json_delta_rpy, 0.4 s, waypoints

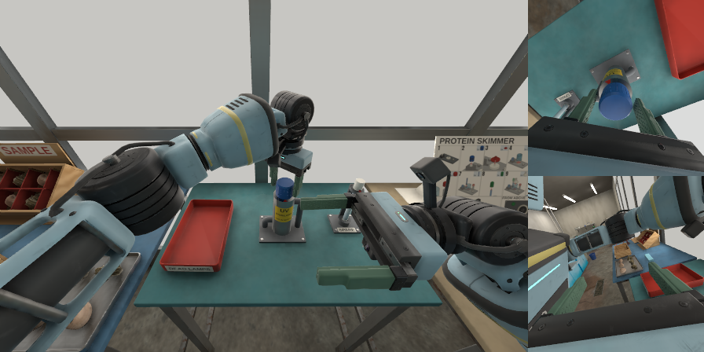R 363 -65 298, -1 100 -7, 100 1 -8, 110. L 594 -45 190, 1 0 -100, 62 79 1, 64. Base. Head 2 36. Camera 209 2 504, 81 2 -59, 3 -100 0

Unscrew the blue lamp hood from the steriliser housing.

{"right": {"position": {"x": -0.1, "y": 0.0, "z": 0.1}}, "left": {"position": {"x": -2.0, "y": -0.1, "z": -6.0}, "rotation": {"roll": 0.0, "pitch": 0.0, "yaw": -0.2}}, "base": {"forward": 0.2, "left": 0.5, "turn_left": 0.0}}
